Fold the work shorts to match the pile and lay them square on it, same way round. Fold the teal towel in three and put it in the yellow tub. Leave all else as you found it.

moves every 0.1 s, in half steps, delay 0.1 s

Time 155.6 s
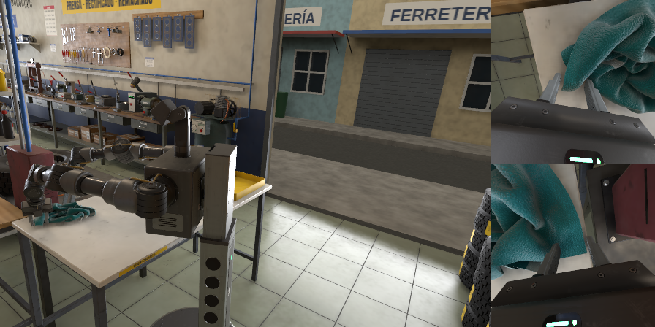C518 R275695614485596475415501553051e350616624 L274693561479594528581500559045e340614509

hold
hold
hold
hold
L500500500
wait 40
R498504499502500501494 L500500500500500500495
hold
hold
hold
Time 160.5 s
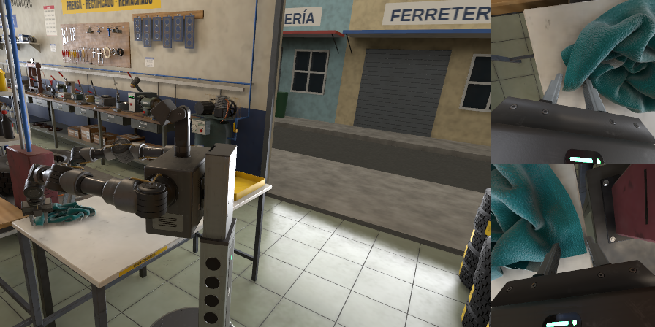C518 R275695614485596475415500553045e350616624 L274693561479594528581500559040e340614509

R499504502500500500494 L497500500500500500495
hold
L500502500
R500504500 L502502501
hold
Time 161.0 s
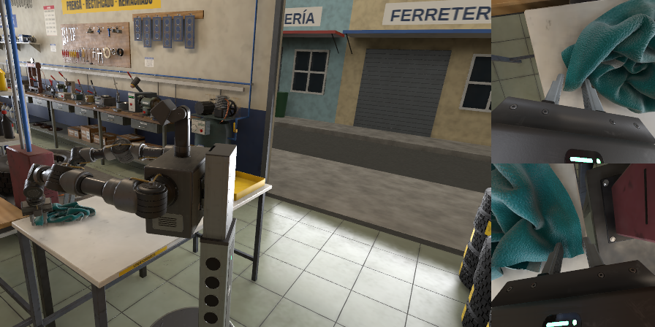C518 R275695614485596475415501553039e350616623 L274693561479594528581500559035e340614509

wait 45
R500504500500500500495 L500500500500500500495
hold
hold
hold
hold
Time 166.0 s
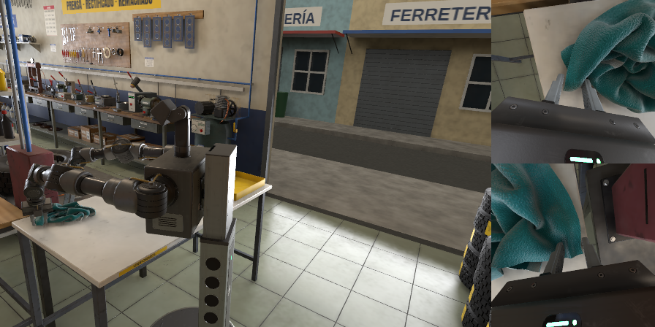C518 R275695614485596475415501553034e350616624 L274693561479594528581500559035e340614509

hold
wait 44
R500504500502498501494 L500500500500500500495
hold
hold
hold
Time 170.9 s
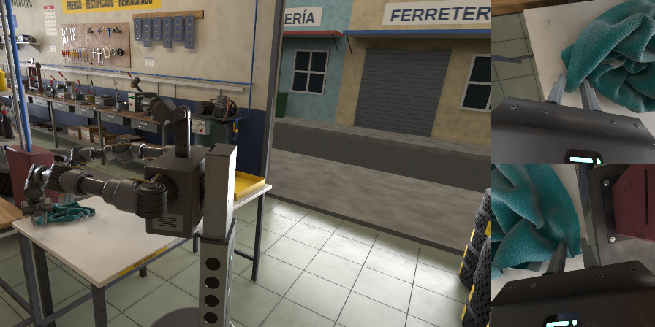C518 R275695613485596475415500552028e350616624 L274693561479594528581500559025e340614508

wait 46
R499504502500500500494 L498500499498500499495
hold
hold
L500502503
hold
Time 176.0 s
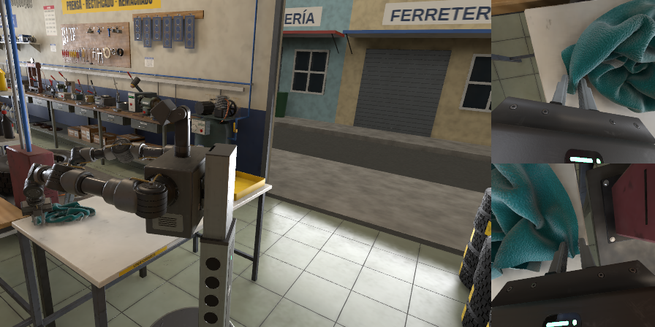C518 R275695614485596475415500552022e350616624 L274693561480594527581500559020e341614510

hold
hold
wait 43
R500504500500500500495 L500500500500500500495
hold
R500504500500500500495
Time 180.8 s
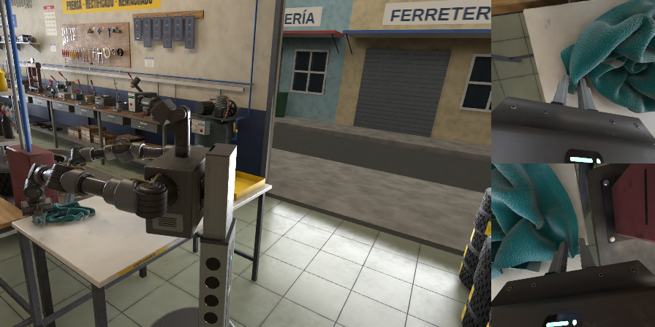C518 R275695614485596475415500552022e350616624 L274693561480594527581500559015e341614510

hold
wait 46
R498504499500500500493 L500500500500500500495
hold
hold
L499500502500500500497
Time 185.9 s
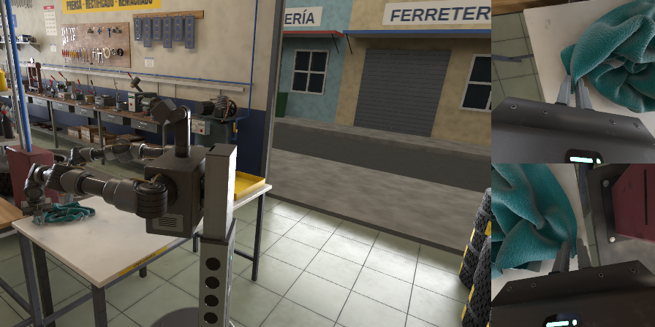C518 R275695614485596475415500552015e350616624 L274693561480594527581500559011e341614509

R500504500
hold
L498502499
hold
R500504500500500500490
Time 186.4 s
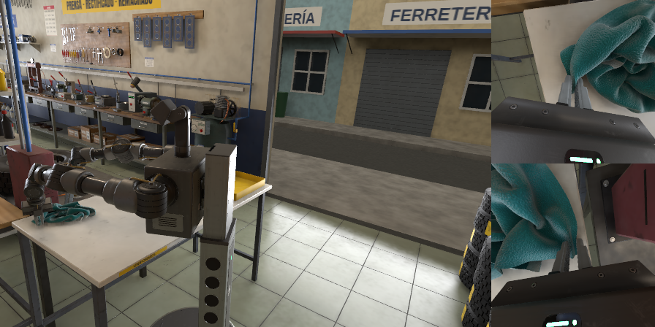C518 R275695614485596475415500552015e350616624 L274693561480594527581500559008e341614510

L500500500
R500504500500500500495
hold
hold
hold
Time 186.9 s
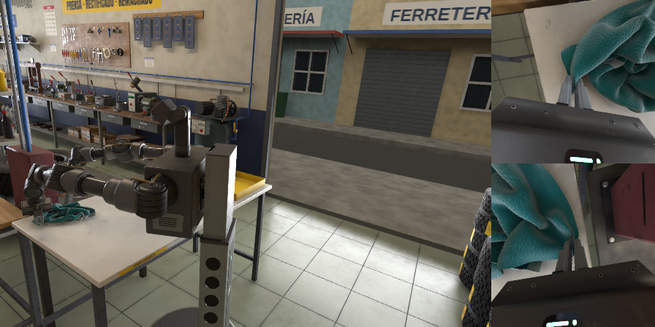C518 R275694613484595474415500552008e350616624 L274693561480594527581500559008e341614510

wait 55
L498504499
hold
hold
hold
R506494499503500500500 L500488500499502502500
R510476497506498502500 L500474500496504502500
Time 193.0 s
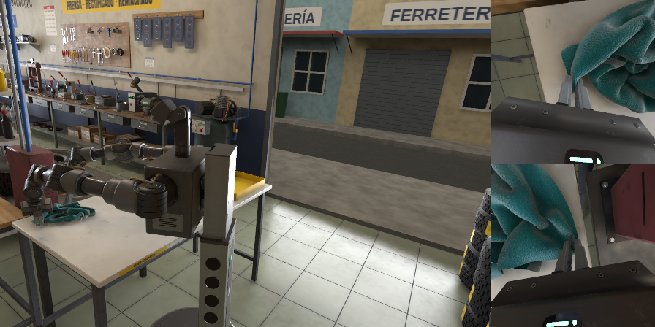C518 R275694613484595474415500552008e351615625 L274693561480594527581500559008e341614509

R514454495508496503500 L501454498493508502500
R518436493508494506500 L505444496492510504500
R519426494510492507500 L506436495492512504500
R519428494510490507500 L506438492489514504500
R518434493511486506500 L508440493488518503500
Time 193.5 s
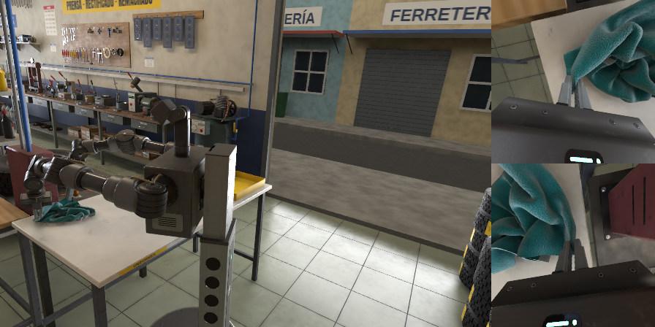C518 R278682612481596480413493549007e354602634 L274682560479595524585506553008e341605509

R518440496513484502500e514440505 L510442493485522504500
R518442496514482501500 L513444492485526504500
R517444498514482501500 L516446489483528502500
R517444498514480501500 L518446486483528502500
R516448499514480501500 L520446487483528502500
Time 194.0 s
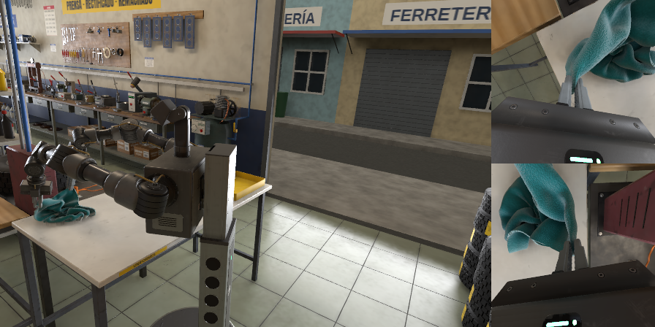C518 R282668612480597488408486535007e357589634 L277668558480597516593513534008e344594513

R517448500513480502500 L521446486483526502500e517442498
R517448500513480502500 L522446487485526504500e517442500
R519444502514482501500 L522446487483526502500
R519444502514482501500 L522444487483528502500
R518444499514482501500 L522444487482528504500
